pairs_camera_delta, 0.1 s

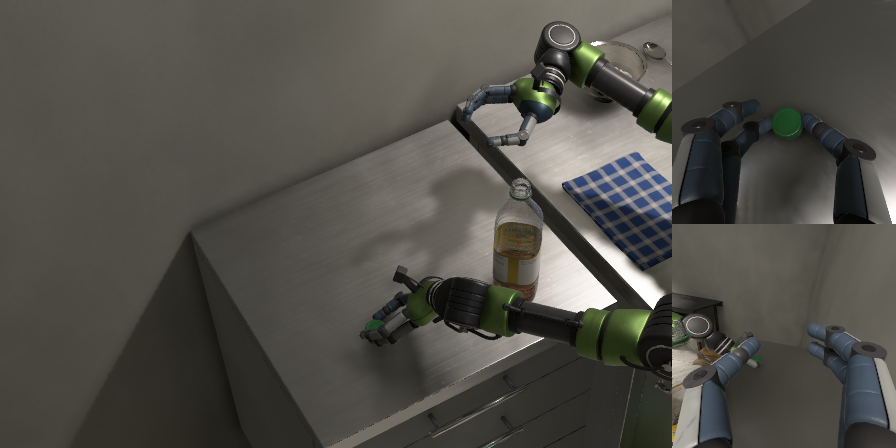R 253 -169 1941, -84 44 -31, -54 -74 40, 51, tips 0 -35 145, 12 33 147, -12 33 147. L 72 180 1989, -74 41 54, 27 -55 79, 36, tips 0 27 146, 12 -34 147, -12 -19 150. Camera 1609, -8 -68 -73

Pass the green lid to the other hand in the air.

R: position x=+0 y=+0 z=+0 grip=+1 thumb thumb_x=+0 thumb_y=+0 thumb_z=+0 index index_x=+0 index_y=+0 index_z=+0 middle middle_x=+0 middle_y=+0 middle_z=+0 | L: position x=+0 y=+0 z=+0 grip=-16 thumb thumb_x=+0 thumb_y=-16 thumb_z=-5 index index_x=+0 index_y=+0 index_z=+0 middle middle_x=+0 middle_y=+18 middle_z=-6
